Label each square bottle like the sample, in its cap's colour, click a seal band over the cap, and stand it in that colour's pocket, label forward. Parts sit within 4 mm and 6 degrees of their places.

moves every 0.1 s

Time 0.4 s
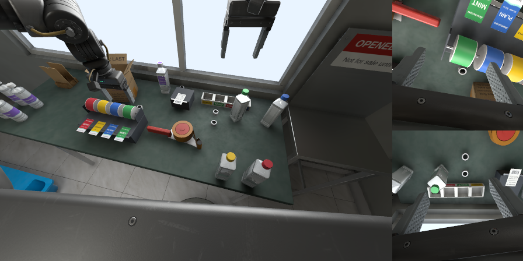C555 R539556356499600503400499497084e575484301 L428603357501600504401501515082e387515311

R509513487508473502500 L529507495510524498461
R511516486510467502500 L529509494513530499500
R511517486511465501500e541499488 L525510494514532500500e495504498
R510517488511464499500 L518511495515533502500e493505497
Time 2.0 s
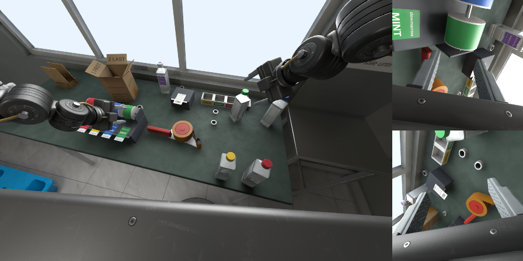C555 R557585350475581554545559432084e625500293 L424618351522573565522431569050e355546281

R513518510519470484500 L496501500503504502500
R513517511520471483500
R513517511521472481500 L501500500
R513517512521473480500
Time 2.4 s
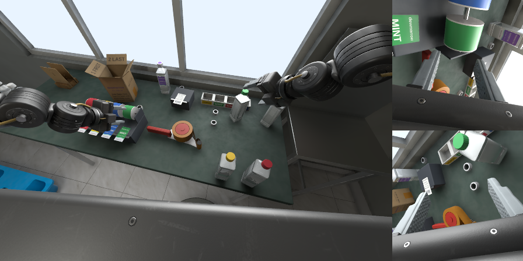C555 R561591354471572563576558469084e636514293 L423618351523572566523430568050e353548278

R513517513521474480500e524537492
R513516514522476479500
R513516514522477478500
R513515514522478478500
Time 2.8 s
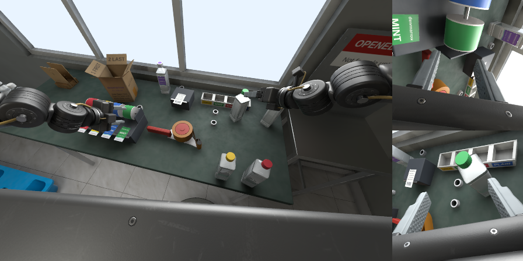C555 R567599361467559573594530519084e645530290 L424618351523572566523430568050e353548278

R512514513521480479500
R510511511517484483500 L500500500
R507509508513489487500
R504505505508494492500
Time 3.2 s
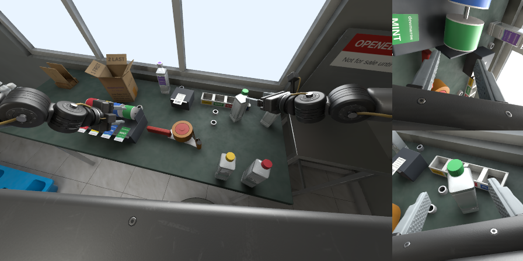C555 R571604365464551578591502541084e650543285 L423618351523572566523430568050e353548278

hold
hold
hold
R499501501
R496506506500501500500
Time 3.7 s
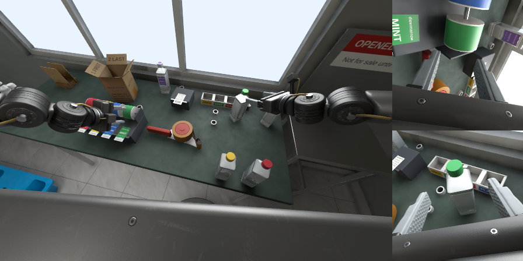C555 R571604365464550579591500542084e651544285 L423618351523572566523430568050e353548278

R492513512500502500500
R489520518500503500500e483508525
R487524521500503500500
R489525522
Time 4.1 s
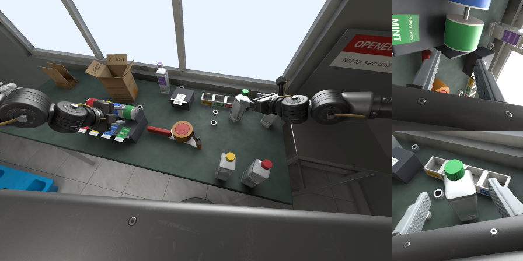C555 R567612372467550580592500539084e645548294 L423618351523572566523430568050e353548278

R490525522
R491524521
R492524520
R493520518
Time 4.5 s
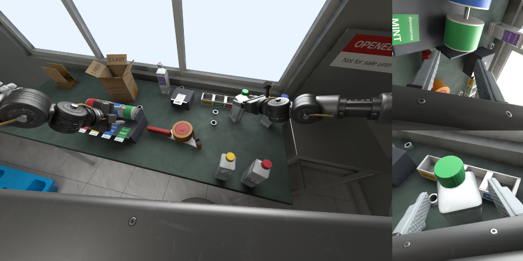C555 R563622381467550580592500538084e638555301 L423618351523572566523430568050e353548278

R494515514
R497508507
hold
R500499500
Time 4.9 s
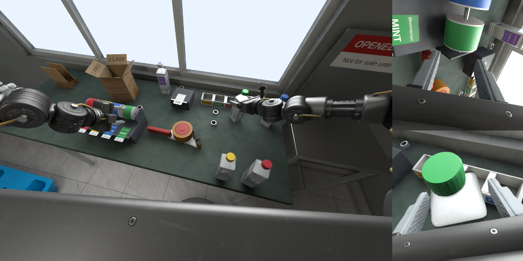C555 R562626384467550580592500538084e635558304 L424619351523572566523430568050e353548278

R500499500500500500460
R500500500500500500460
R500500500500500500460
R500500500500500500460
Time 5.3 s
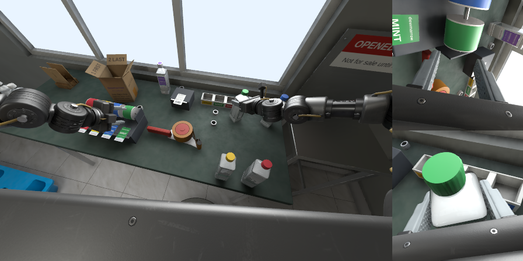C555 R562626385467550580592500538057e635558304 L423619351523572566523430568050e353548278

R500500500500500500460
R500500500500500500490
R500500500500500500490
R500500500500500500490
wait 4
